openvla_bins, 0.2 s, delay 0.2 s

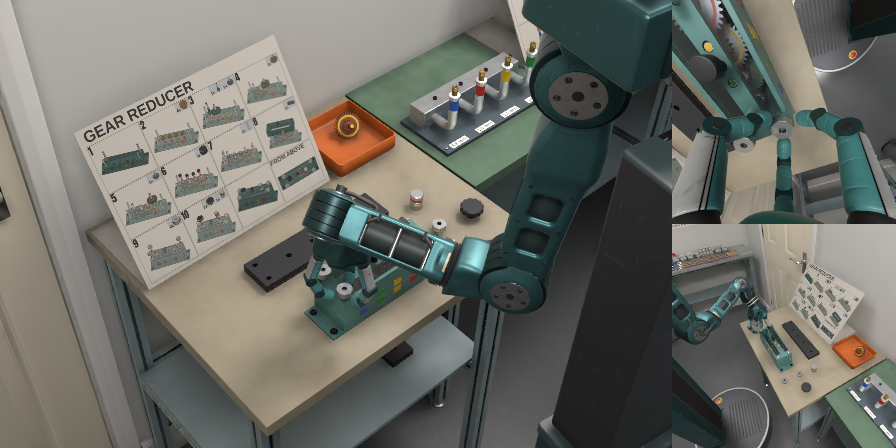R 14 106 1519, 1 71 70, -26 68 -69, 34, tips 0 -25 151, 22 13 152, -22 13 152. Base. Camera 1243, -1 -71 -71

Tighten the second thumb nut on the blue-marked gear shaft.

128 128 128 127 73 74 45 128 129 127 126 127 127 130 127 127 128 128 128
